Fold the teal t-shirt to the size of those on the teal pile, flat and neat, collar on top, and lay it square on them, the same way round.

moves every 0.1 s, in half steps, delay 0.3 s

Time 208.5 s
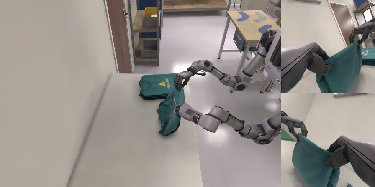C543 R550709486460576449427440468003t515538624i521557626m505556625r489554621l471551609e660720503 L544709436472576559565560453003t514463624i521446626m505445626r489447622l472452609e648720395

R456446506499500493500 L457446504499500493500
R459446505499500493500l500499500 L459446505499500493500
R461450504499500493500 L461450502499500493500
R461452504499500493500 L462452503498500495500
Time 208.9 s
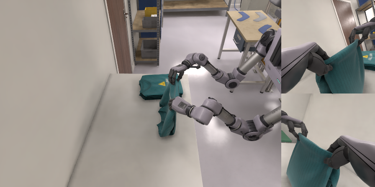C543 R541697487465578448423445468003t515538624i521556626m505556625r489554621l471551609e645714504 L535697437478579558569555452003t514464624i521446626m505445626r489447622l472452609e633714398

R463454505 L464454504498500495500
R466458505500500496500 L466458505500500496500
R469460504500500496500 L469460504500500496500
R470462502500500496500 L470462502
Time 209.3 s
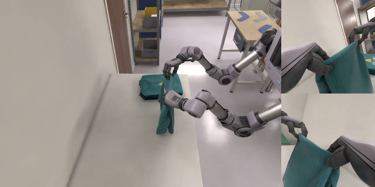C543 R532686488470580448420449468003t515538624i521556626m505556625r489554621l471550609e632706506 L527686438482580557571551452003t514464624i521446626m505445625r489447622l472452609e620706399

R473466504500500496500 L471466503499498497500
R476470503 L474470502500498496500
R476470503499500497500 L476470503499500497500
R476472503 L477472501499500497500
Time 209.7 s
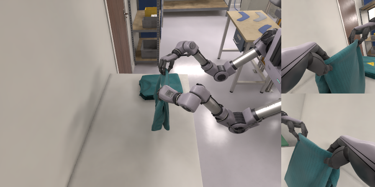C543 R526678488472580447419451468003t515538624i521556626m505556625r489554621l471550609e623699507 L520678439484580557573549452003t514464624i521446626m505445625r489447622l472452609e611699400

R478476502 L478474502
R480478503501502498500t507543474 L481476501499500497500
R483476502 L483478502
R483478502499500497500 L483478502
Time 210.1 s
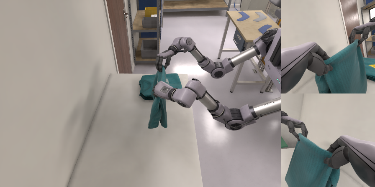C543 R521672489474581447418453468003t515538624i521556626m505556625r489554621l471550609e617692508 L515672439486581557574547452003t514464624i521446626m505445625r489447622l472452609e605692400

R486484501 L486484501
R493490501 L493490501
L498498499501500498500
hold
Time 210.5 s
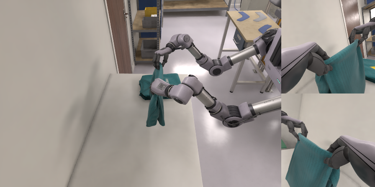C543 R517668489475581447417454469003t515538624i521556626m505556625r489554621l471550609e613687508 L511667440487581557574546451003t514464624i521446626m505445625r489447622l472452609e601687401

L500500500
hold
hold
hold
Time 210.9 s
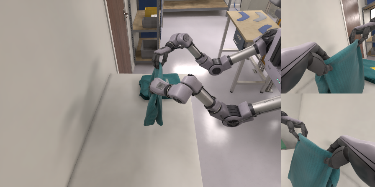C543 R516667489475581447417454469003t515538624i521556626m505556625r489554621l471550609e612685508 L511667440488581557575545452003t514464624i521446626m505445625r489447622l472452609e600685400

hold
hold
hold
hold
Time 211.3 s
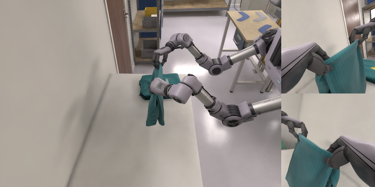C543 R516667489475581447417454469003t515538624i521556626m505556625r489554621l471550609e612686508 L511667440487581557575546452003t514464624i521446626m505445625r489447622l472452609e600685401

hold
hold
hold
hold
